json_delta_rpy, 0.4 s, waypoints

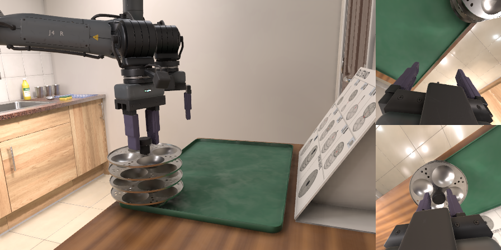R 251 -167 140, 0 0 -100, 39 92 0, 41. L 219 47 151, 0 0 -100, -89 -46 0, 94. Base. Camera 549 -706 308, -33 92 -22, 94 33 -4

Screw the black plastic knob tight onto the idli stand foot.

{"right": {"position": {"x": 1.2, "y": -0.6, "z": 0.0}, "rotation": {"roll": 0.0, "pitch": 0.0, "yaw": 23.4}}, "left": {"position": {"x": -0.1, "y": 0.1, "z": 0.0}}, "base": {"forward": 0.0, "left": -0.1, "turn_left": 0.0}}
